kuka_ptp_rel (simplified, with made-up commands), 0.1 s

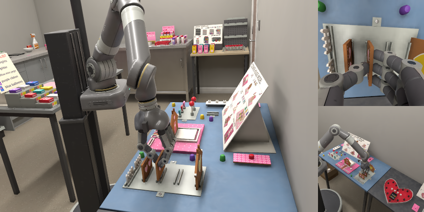R joints 39 36 -30 102 18 53 -87, 344 -495 85, 11 -3 -99, 97 -23 11, 2, tips 0 -14 175, 30 11 178, 0 11 178, -30 11 178. Torso joints 756. Base. Camera 410 -1261 546, -6 94 -34, 100 4 -9

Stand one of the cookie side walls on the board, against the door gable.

PTP_REL {A1 -0.94, A2 -1.61, A3 -0.01, A4 0.41, A5 -1.59, A6 0.97, A7 -0.50}
GRIP(0.1)
